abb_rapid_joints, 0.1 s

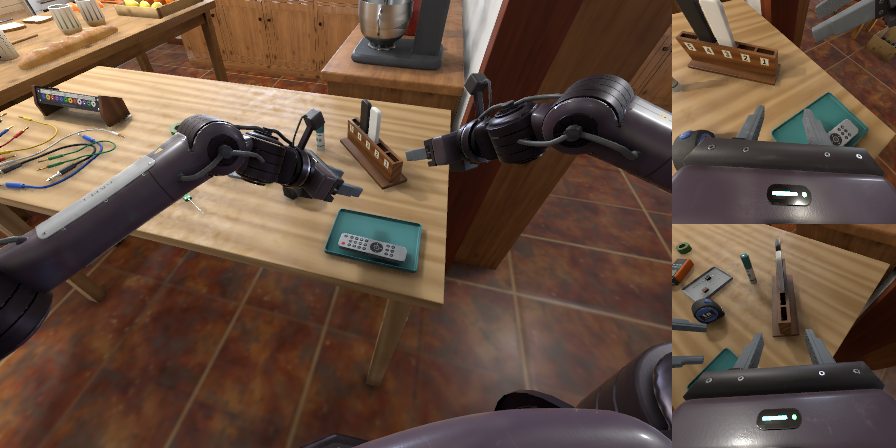R joints 82 92 -74 120 -48 -14 -73, 558 -370 969, 78 9 -62, 11 -99 0, 60. L joints 78 11 -75 77 -48 -2 -107, 568 -202 925, 21 -77 -60, -97 -26 0, 55. Torso joints 608. Camera 130 -29 1318, 63 -22 -74, -33 -95 0
T_ROB_R: MoveAbsJ [81.8,91.8,-73.7,119.7,-47.6,-13.9,-73.3], vmax, fine, tool0;
T_ROB_R: g_MoveTo 59.9;
T_ROB_L: MoveAbsJ [78.4,10.8,-74.8,77.1,-47.9,-1.7,-106.8], vmax, fine, tool0;
T_ROB_L: g_MoveTo 55.4;
Set_torso [608.5];

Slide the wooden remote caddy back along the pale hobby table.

Stop;
